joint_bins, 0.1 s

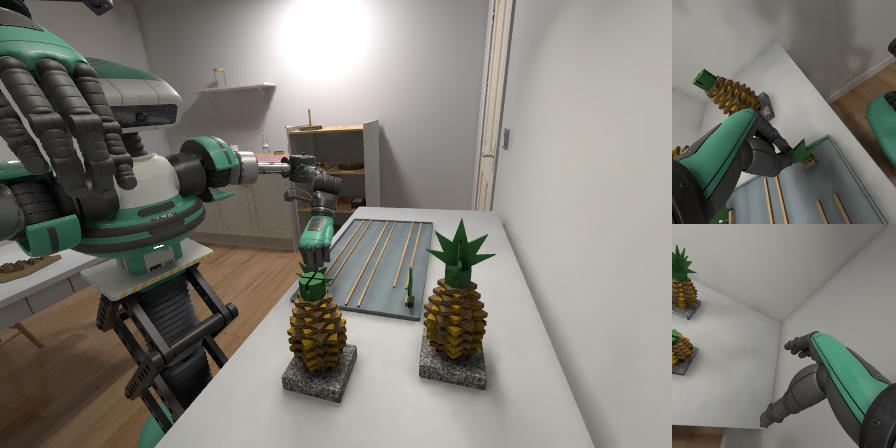R joints 119 48 -69 84 -101 99 -147, 548 -248 429, 0 0 -100, 100 0 0, 96, tips 15 -12 123, 21 106 124, 4 106 125, -13 107 122, -28 104 102. L joints 70 69 -67 116 101 -61 -34, 434 173 90, 0 0 -100, -28 96 0, 0, tips 15 -37 125, 17 -50 125, 6 -43 70, -10 -40 62, -21 -39 56. Torso joints 253. Base. Camera 887 -351 468, -54 76 -35, 83 56 -7

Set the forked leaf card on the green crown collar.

128 128 128 128 128 128 128 255 128 128 128 128 128 128 128 128 128 128 128 128 128 128 128 138 126 124 132 120 131 148 0 128 128 128 128 128 128 128 128 127 128 128 127 128 128 128 127 128 128 128
